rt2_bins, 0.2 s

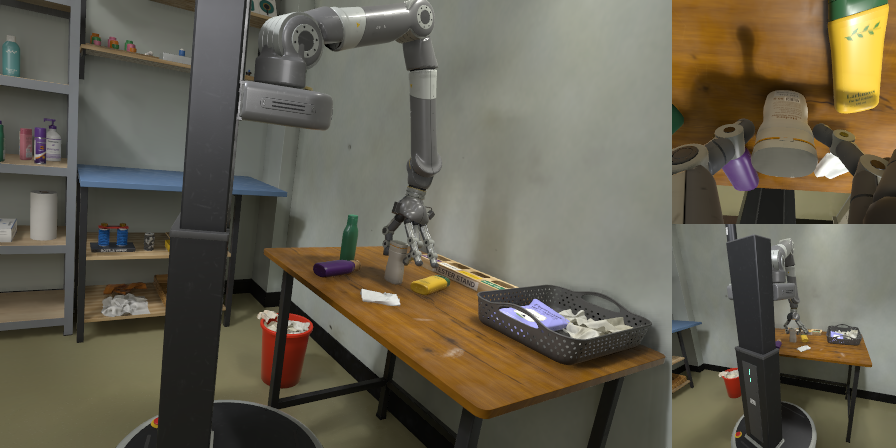R 463 152 839, -15 -4 -99, 34 -94 -1, 67, tips 0 -46 176, 30 125 157, 0 44 178, -30 123 158. Base. Camera -46 -1096 1162, 23 95 -19, 97 -21 13

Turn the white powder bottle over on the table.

0 129 128 127 116 160 126 141 128 128 128 128 128 128 128 128 128 128 128 128 128 128 128
